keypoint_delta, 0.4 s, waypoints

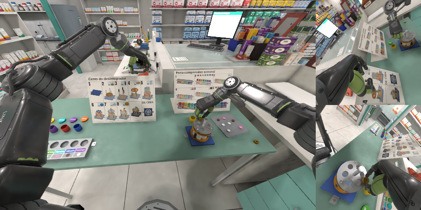R 243 442 403, 0 100 1, -100 0 -7, 8, tips 10 31 124, 19 62 125, 7 45 70, -10 42 62, -21 41 56. L -89 236 521, 0 100 0, -87 0 -49, 16, tips 17 -25 107, 17 -69 108, 7 -44 74, -10 -41 66, -21 -39 60. Base. Camera 557, 0 66 76, 100 0 0

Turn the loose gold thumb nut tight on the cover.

R500500500507500500494500499t504495500i497506500m500500499r500500500l500500500 L500500500496500498504500502t499500500i500501500m500500499r500500500l500500500 B500500500
